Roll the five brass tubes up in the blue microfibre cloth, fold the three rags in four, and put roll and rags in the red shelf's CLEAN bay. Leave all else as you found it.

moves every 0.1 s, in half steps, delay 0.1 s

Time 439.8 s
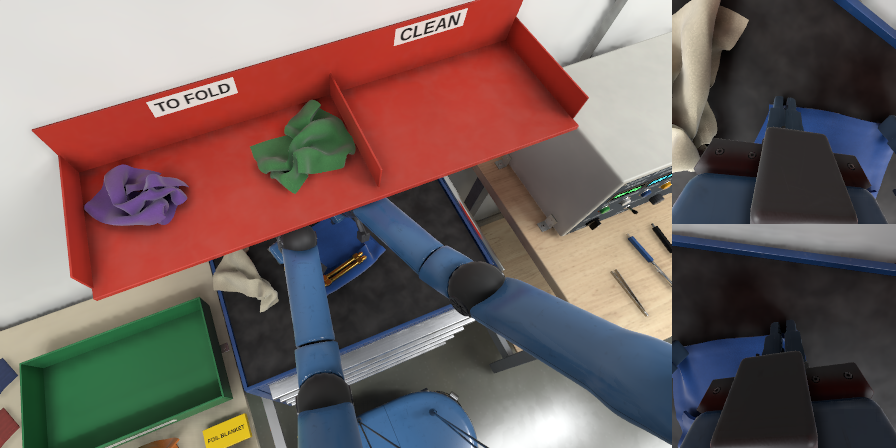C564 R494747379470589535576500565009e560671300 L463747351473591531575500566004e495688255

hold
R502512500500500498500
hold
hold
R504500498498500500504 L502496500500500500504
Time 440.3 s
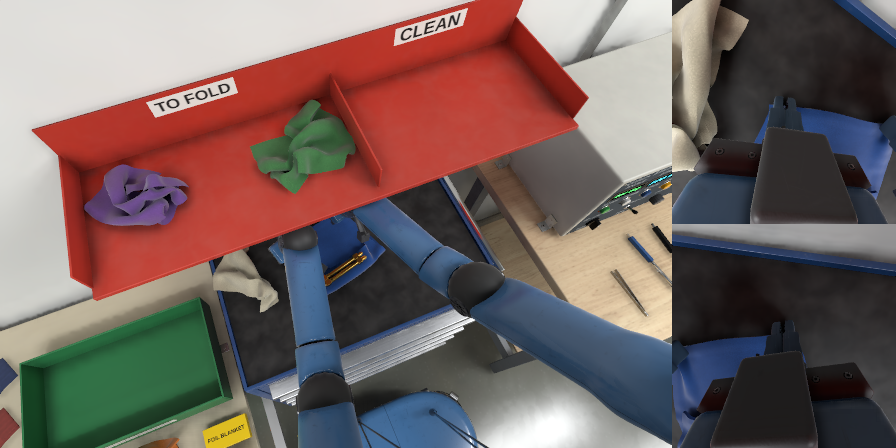C564 R494747379470589535576500566005e560671300 L463747351472591531575500566004e495688255

R506486495500500500500 L504480496502502502500
R507472493502500502500 L505468493506502503500
R509462489504500504500 L509462489507500505500
R513460485507500505500 L511460485509500507500
R515462483507500505500 L512464481509500507500
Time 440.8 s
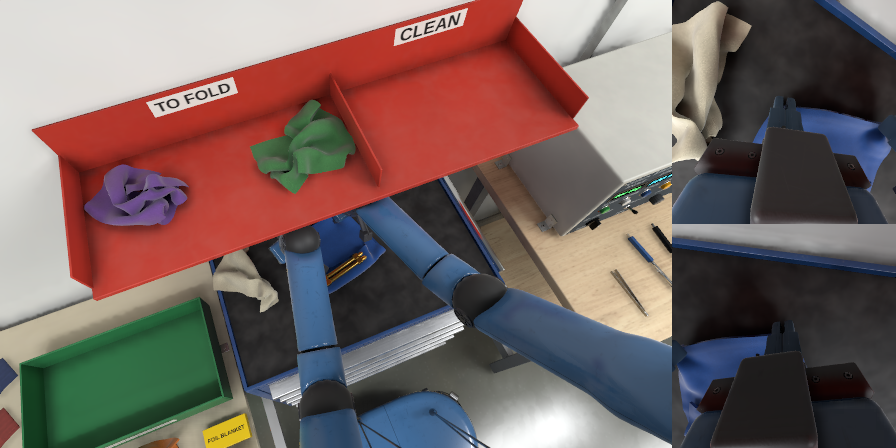C564 R496742378469588536576500566004e565678295 L464741350471589534576500566004e497691251

R514466481507500505500 L515468483509502507500
R514468481507502505500 L515470485507502507500
R516470480507502505500 L515472483507500507500
R518472478507500507500 L514474481509500507500
R518474476509500507500 L516474478509502507500
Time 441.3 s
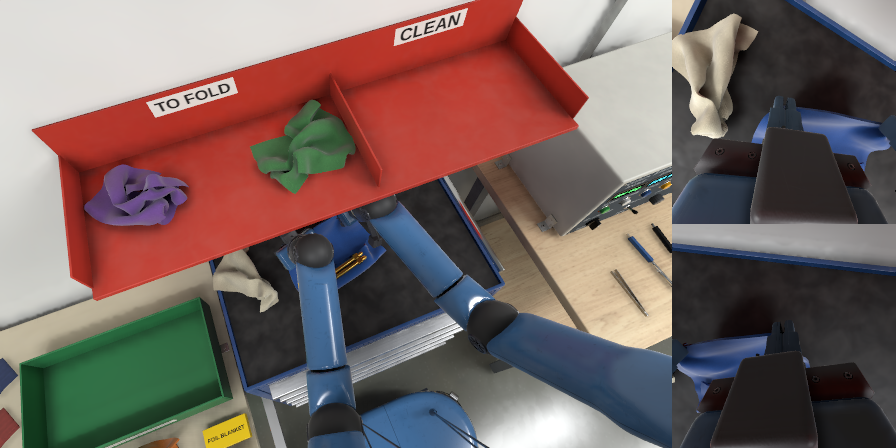C564 R500732372464583542576500565004e572688286 L468732345465584541576500565004e500696243

R520474474509502505500 L518476476509502507500
R520476474509502507500 L520478474509500509500
R520480472509502507500 L520482474509500509500
R522482472509502507500 L520484474509502507500
R522484472509502507500 L520486474511502507500
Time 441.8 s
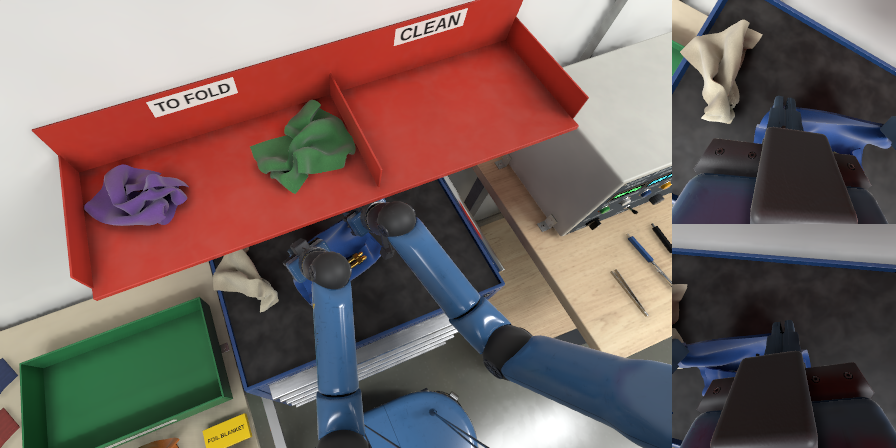C564 R506725365459577549577500564004e580695276 L473726338459577549577500564004e503700232

R524488472509502507500 L520490474511502507500
R523490470509502507500 L522492472509502507500
R523494470511502509500 L522494472509502507500
R523496470511502507500 L522496474509502509500
R520498476509502505500 L518498476509502507500
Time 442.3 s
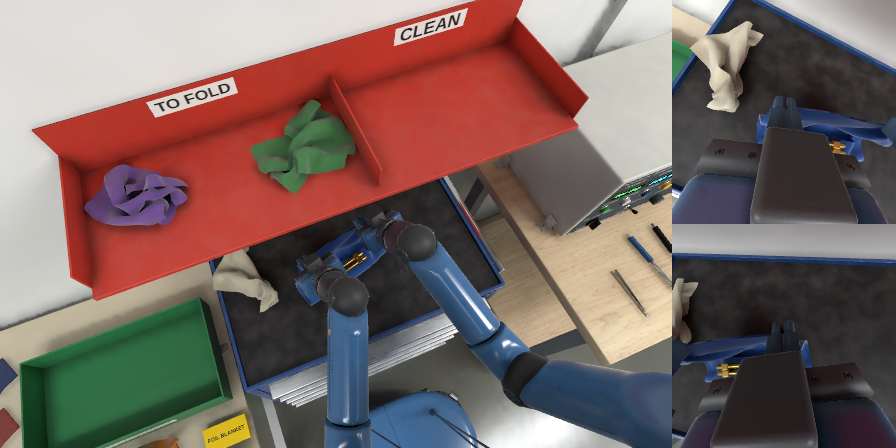C564 R512722357455569556578500563004e589701265 L479723331455569557578500562004e505703221

R515498483507502505500 L513498483506502503500
R507500491 L505500491
R502500498 L502500500500500502500
hold
hold
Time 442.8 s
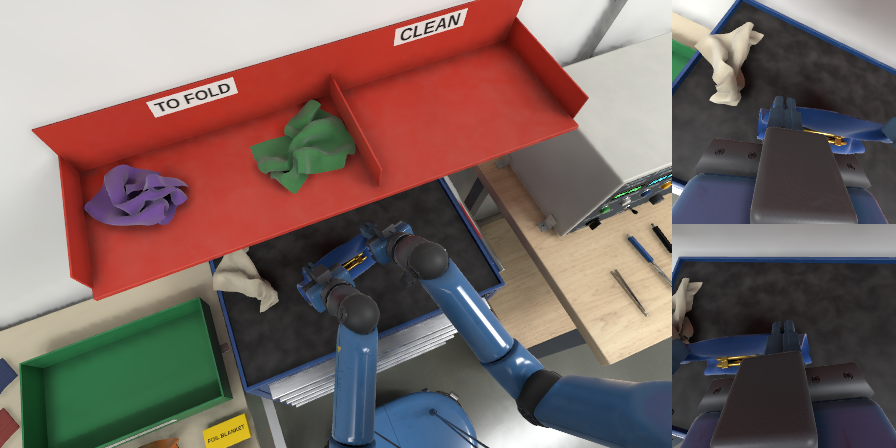C564 R516721353453565560579500562004e594702259 L482722327453565560579500562004e506704215

hold
L500498498
R504500496 L502498496
R507500491502500502500 L505502491502500502500
R511502485504500504500 L511504485504502504500
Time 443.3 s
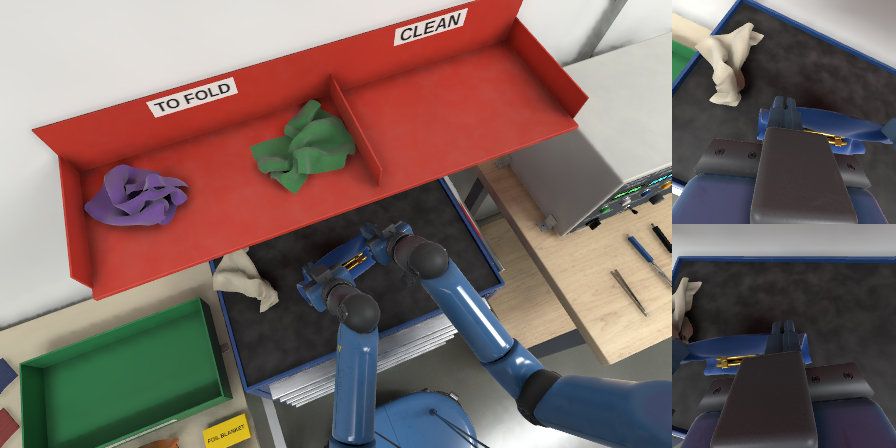C564 R516722352453565560579500562004e594703259 L482722327453565560579500562004e506704214

R516502480506502503500 L514502481506502503500
R518502476506502503500 L516502476506502503500
R518502474507502505500 L518504476507502505500
R518506476507502505500 L516508478507502505500
R518510478506502503500 L514510481506502503500
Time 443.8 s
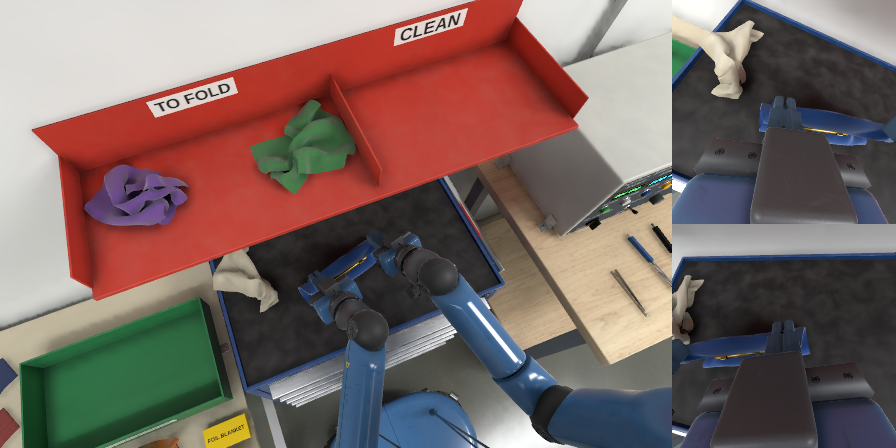C564 R520722347451560564579500561004e600704251 L486724322452560564580500560004e505704206

R516512480504502504500 L514510481504502504500
R516514480504502504500 L514512481504502504500
R516516480504502504500 L513514483504502504500
R514518481504502504500 L513516483
R513518485 L511514487502502502500
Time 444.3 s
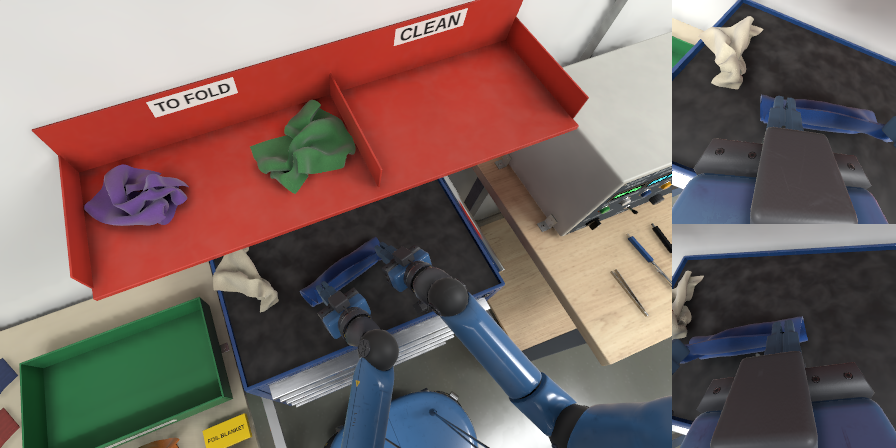C564 R525726341450555567581500559004e607704243 L490727317451555568581500559004e504704199

R509516489502502500500 L507512489502502502500
R505510493 L503508494
hold
hold
hold
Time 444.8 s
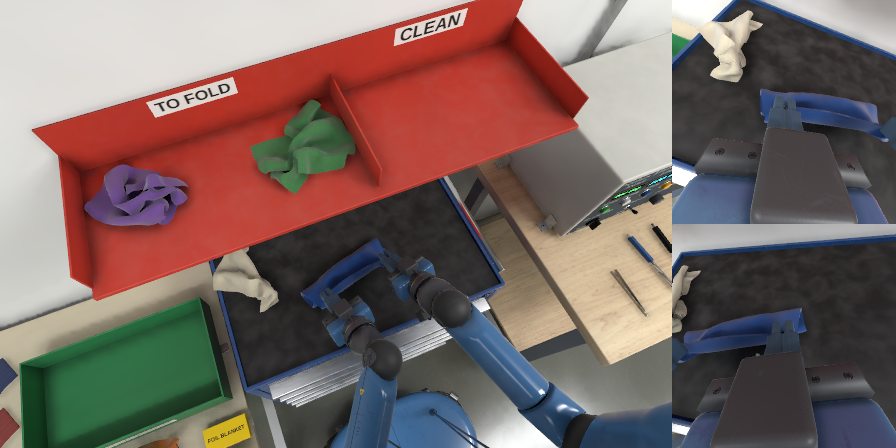C564 R527729339451553569581500558004e610704240 L492730314451553569581500558004e503704196

R500504500 L502504500
R502510500500500502500 L502508500
R502514500 L502512500
R500518498 L502516498500498502500
R500520500 L500520498
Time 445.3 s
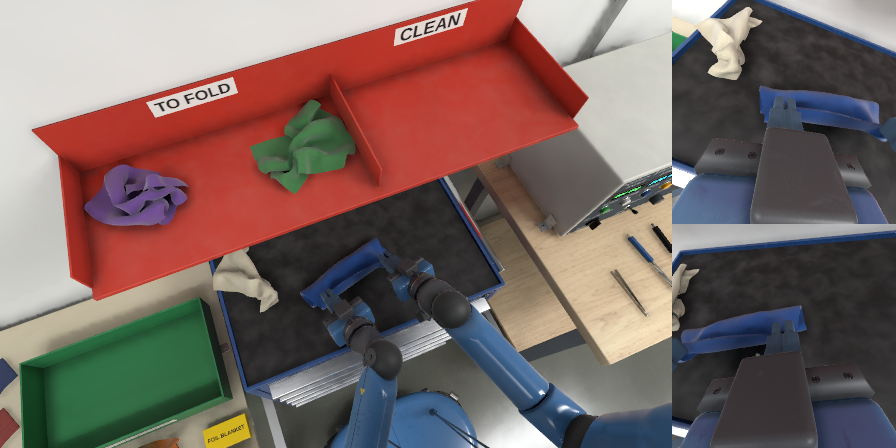C564 R527732339450553569581500558004e611704240 L492732314451553569581500558004e503704196

R500520500 L500520500500500500500
R500516500 L500516500
R500510500 L500510500
hold
R500500500
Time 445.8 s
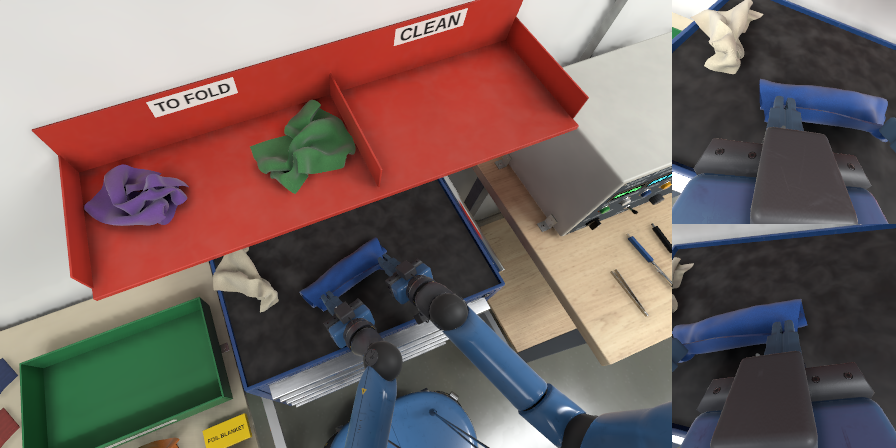C564 R527736339450553569581500558004e611704240 L492736314450553569581500559004e503704196

hold
hold
R500500500502500500520 L500500500500500500520
hold
hold
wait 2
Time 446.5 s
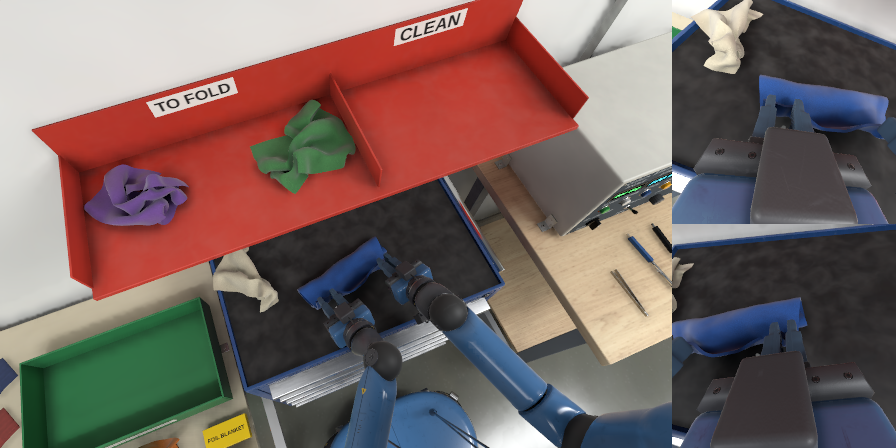C564 R527736339450553569581500558018e611704240 L492736314450553569581500559024e503704196

hold
hold
hold
R506496495 L503496492
R511490489498500500500 L509492485
R517484484496500498500 L512486479498502498500
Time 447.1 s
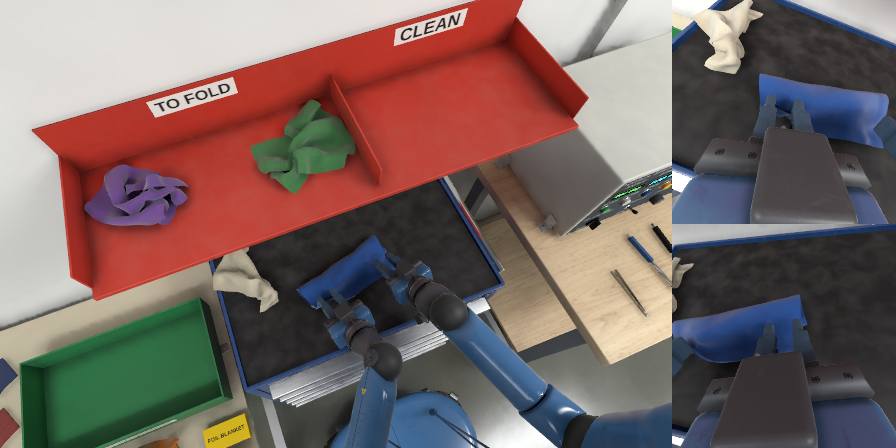C564 R527736338450553569581500558024e611704240 L493736314450553569581500559024e503704196

R523480484493500495500 L512480473495502494500
R525478484489500493500 L511478471489500493500
R525478486487500491500 L512478475487500491500
R521482490489500491500 L510482479487500491500
R516486495491500493500 L507488485491500493500
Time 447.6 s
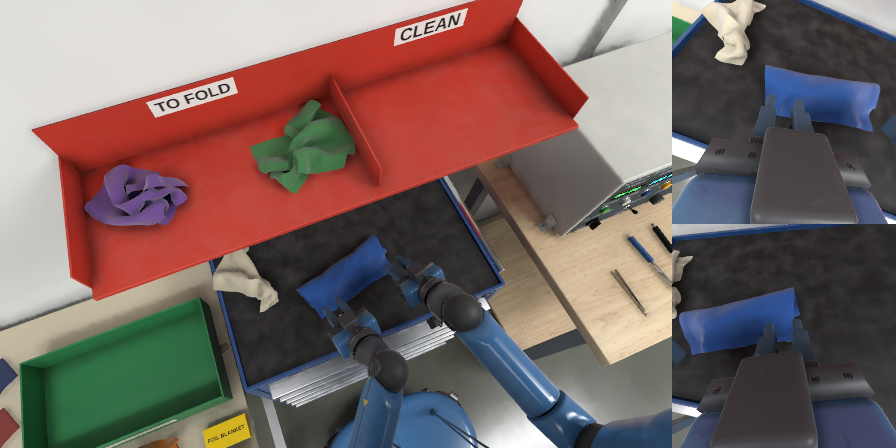C564 R533731334453560565581500558024e613703237 L496731307454560565582500558024e502703192

L503494494496500496500
R502498500 L500498498
hold
hold
R496498502498494498540
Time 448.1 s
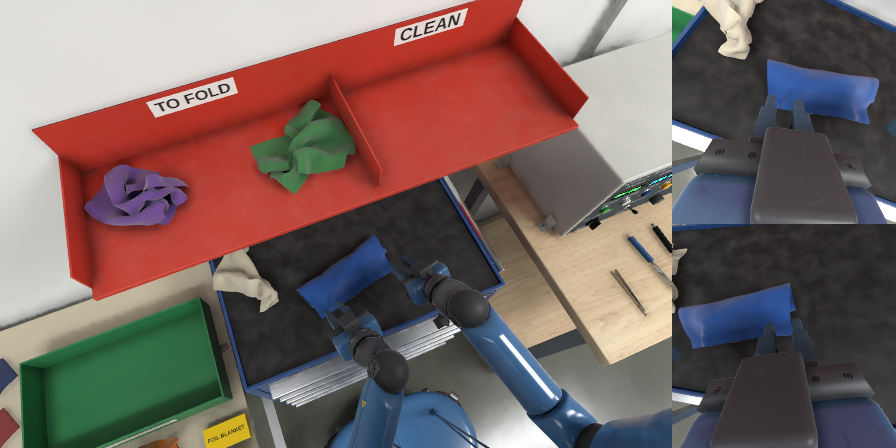C564 R535729333455564562581500558024e613703237 L497729305456564563582500558024e502703192

R492498505497486494540
R489500509497478492540
R487500509495474490540
R485498509495472490540
R487498509495470490540
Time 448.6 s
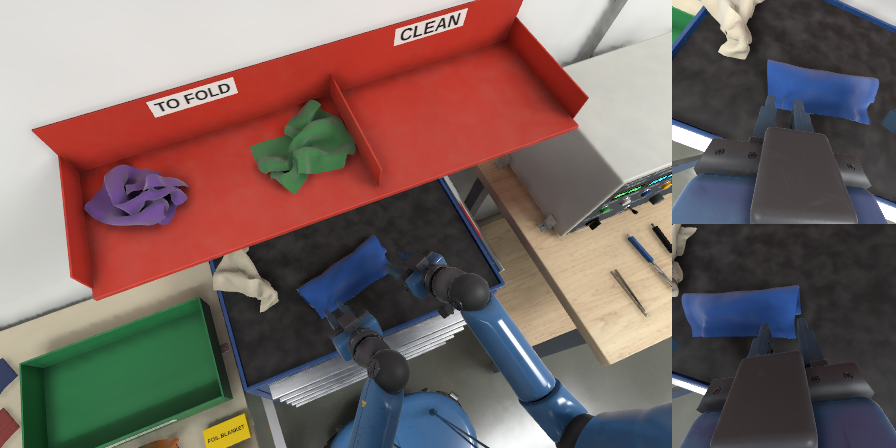C564 R533729335449569552569497572044e609704241 L497729305456564563581500558024e502703192

R487498511495470488535
R487498511495472488500
R487498509495472490500
R487500509495472490500
R489498511495472488500
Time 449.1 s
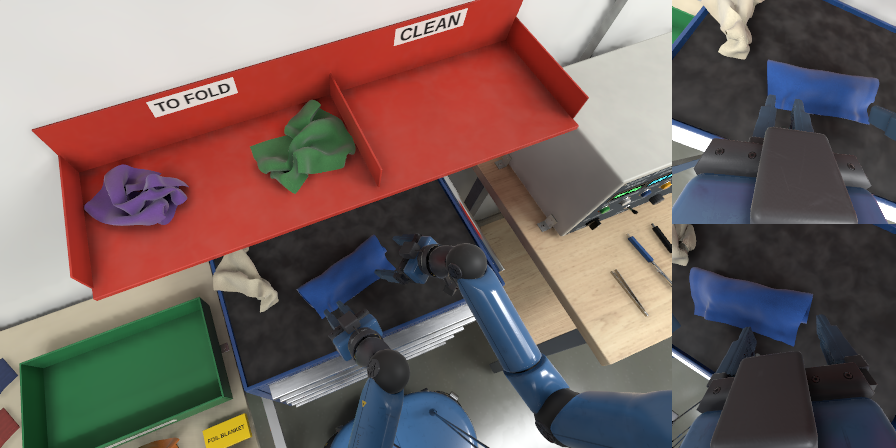C564 R529728338445576533546495589086e602704251 L497729305456564563581500558024e502703192

R489498509495470488500
R487500507497470490500
R487502507499472492500
R484502503499472492500
R482504500501470492500
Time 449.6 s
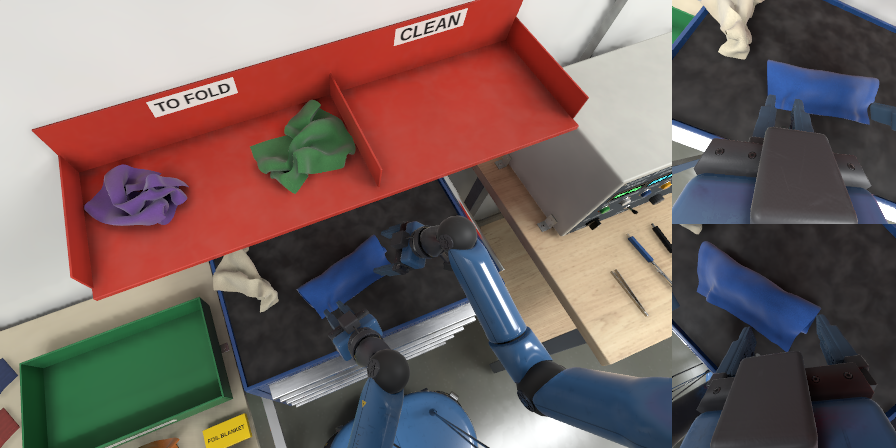C564 R525729340445582516519494598086e596702263 L497729305456564563581500558024e501703192

R482506500503470492500
R484508499503470494500
R484506499501470494500
R482506500501472494500
R482506500503472494500
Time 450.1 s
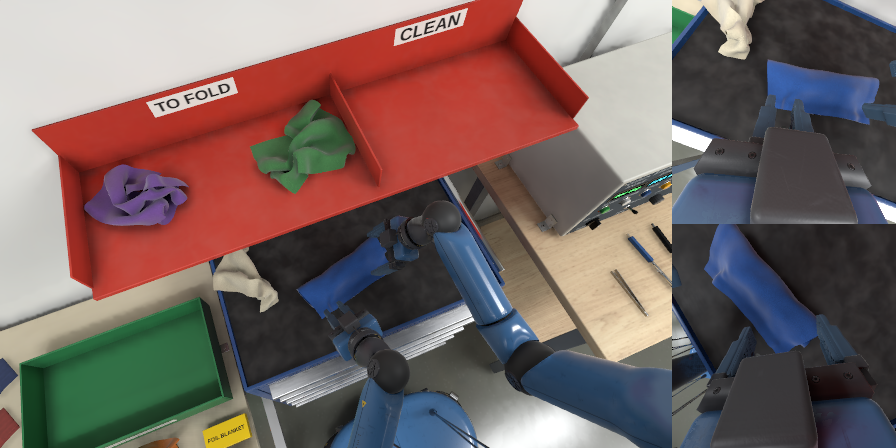C564 R520731340449586502489492599086e590699271 L497729305456564563581500558024e502703192

R484506499503470494500
R484506499501470494500
R484508499501470494500
R484508501503470494500
R484506501503472494500
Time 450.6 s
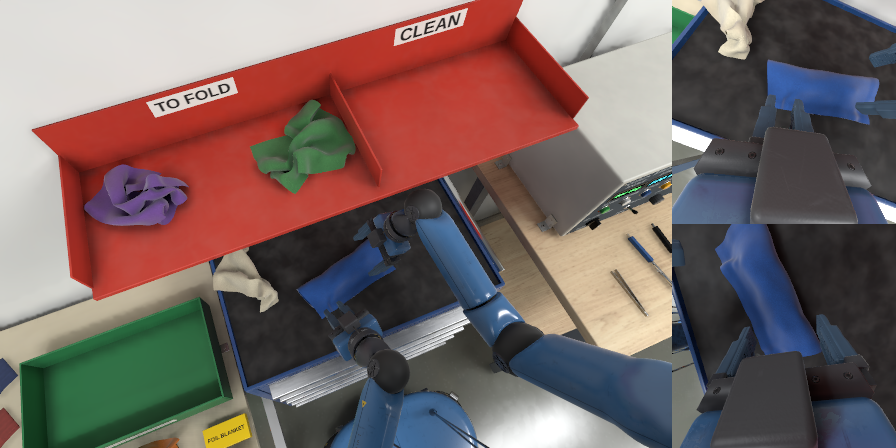C564 R515733340455589490461491592086e584695279 L497729305456564563581500558024e502703192

R486504499501476494500
R490502499502482496500
hold
R500500500500498500500
hold
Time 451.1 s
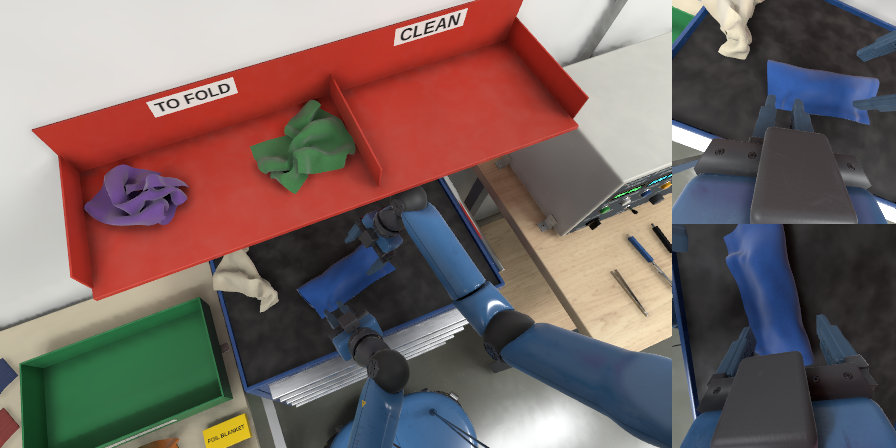C564 R513734340461591484446491584086e580692284 L497729305456564563581500558024e502703192

hold
R493502495500498496496
R483506487497496494500
R474508482495494490500
R470508479495492488500
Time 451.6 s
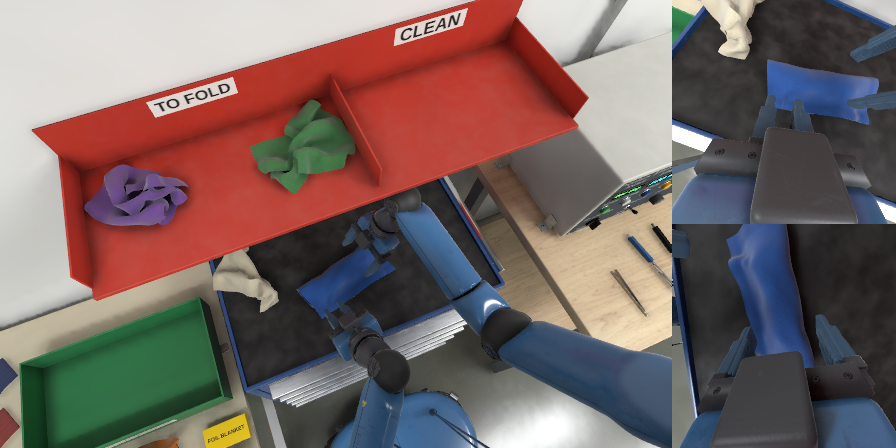C564 R510735338464591482444494582082e578691284 L497729305456564563581500558024e502703192

R468510477497492492500
R470512477497496494500
R476516480498498498500
R483518485
R491518491500500500500
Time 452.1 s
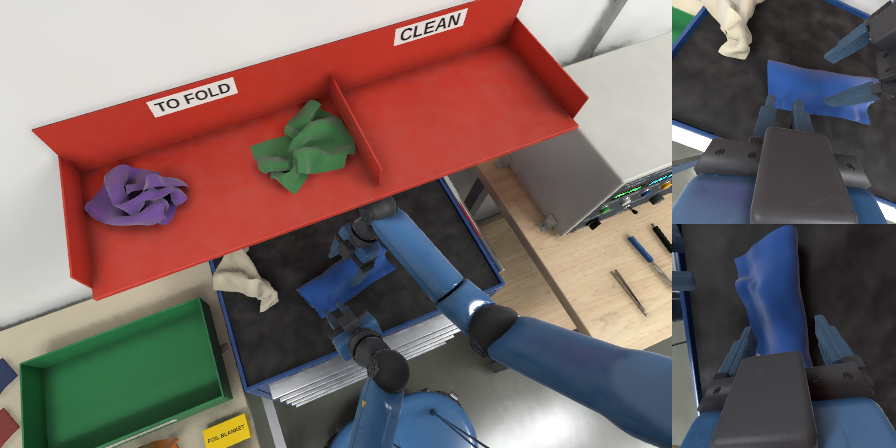C564 R502739333470593477440500580082e572688285 L497729305456564563581500558024e501703192

R498516498
hold
R500502500
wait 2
R500500500
R500502500
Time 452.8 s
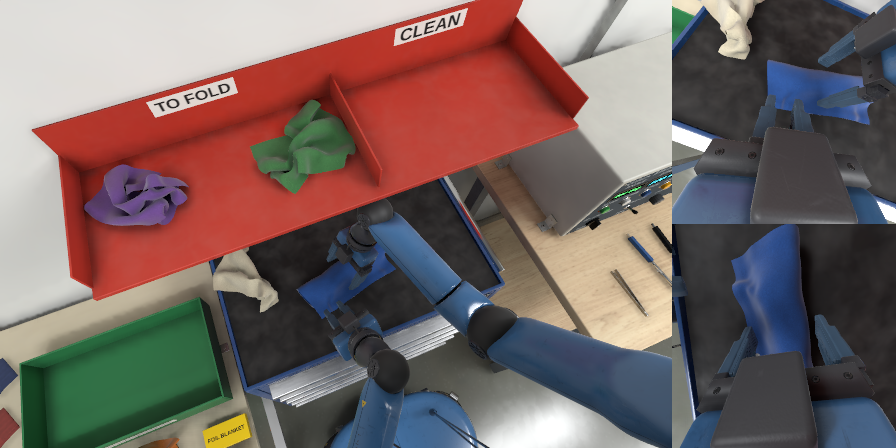C564 R502742332471593478440500580082e571688285 L497729305456564563581500558024e502703192

R500506500
R500508500
R500508500
R502510498
R502510498
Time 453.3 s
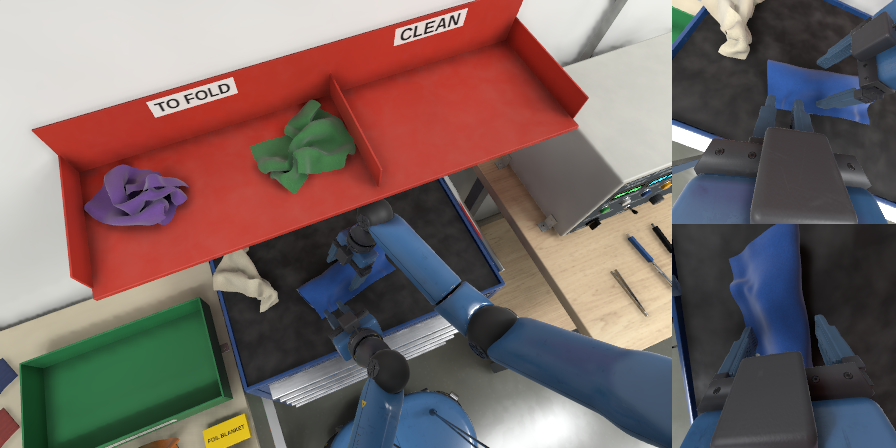C564 R502743332470593478440500580082e571688285 L497729305456564563581500558024e502703192

R500510500
R500508500
R500506500
hold
hold
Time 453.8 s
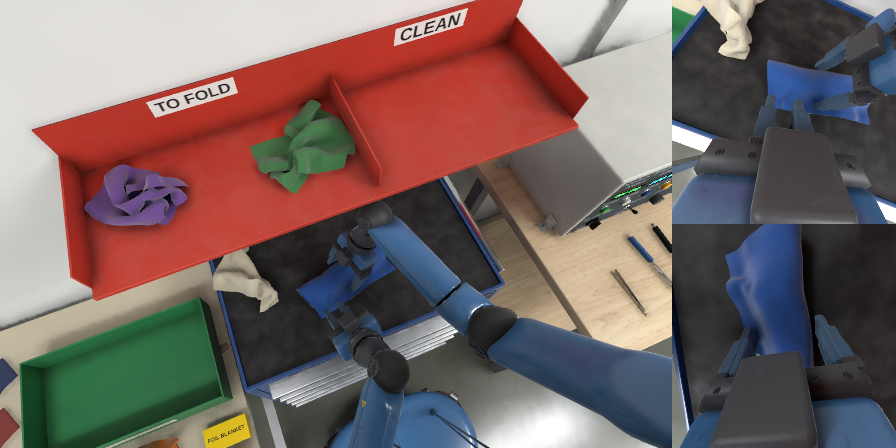C564 R502746332470593478440500580082e571688285 L497729305456564563581500558024e502703192

hold
hold
R500500500500500502497
hold
hold
hold
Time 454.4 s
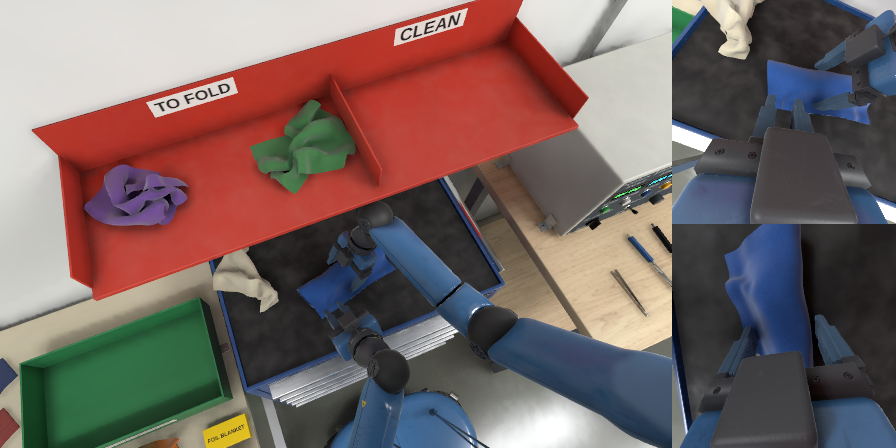C564 R502746332470593478440499580082e572688284 L497729305456564563581500558024e502703192

R500500500500500500497
hold
R500498500500500500497
hold
R500500500500500500497
